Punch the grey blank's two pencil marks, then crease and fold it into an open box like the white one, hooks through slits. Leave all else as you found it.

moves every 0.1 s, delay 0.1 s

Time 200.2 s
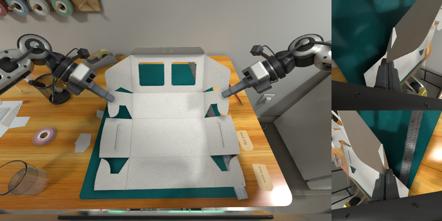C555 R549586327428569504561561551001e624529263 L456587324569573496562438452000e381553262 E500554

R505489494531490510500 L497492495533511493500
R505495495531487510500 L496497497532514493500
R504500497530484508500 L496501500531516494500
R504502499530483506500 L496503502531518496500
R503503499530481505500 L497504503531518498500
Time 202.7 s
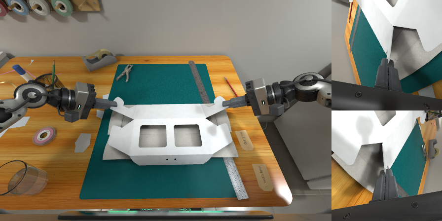C555 R551599326422559518446420528000e625539257 L455599327573560533447580471000e381563246 E500554

R506486504474507512500 L501488502474493487500
R506484504471509513500 L500486502472491486500
R506485503471511513500 L501487501472489486500
R506485502472513512500 L502488500472487487500
R505488500472515511500 L503490498472485488500
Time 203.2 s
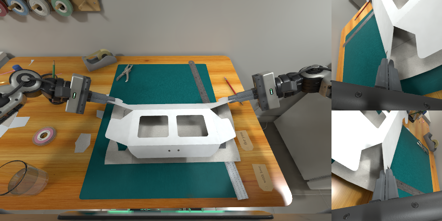C555 R555591328411546506471435570000e624539261 L455593328583554518473565429000e383564251 E500554

R504492499472516509500 L503493497472484489500
R503496499472517507500 L504497496472483491500
R503499499472518506500 L505500496472482493500
R502501499472517504500 L505502496472483495500
R501502500472515502500 L506503498473486497500
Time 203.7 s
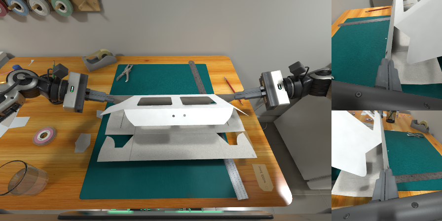C555 R558588327408537512504478597000e625538257 L457590326586548518508522403000e381561250 E500554

R501505505474507501500e496498512 L505506503474493498500
R501510512477494501500 L503510511477506499500
R502513517480485502500 L503513516480515498500
R501513515484485502500 L503513513484515497500
R500511511488488502500 L503511509489512496500
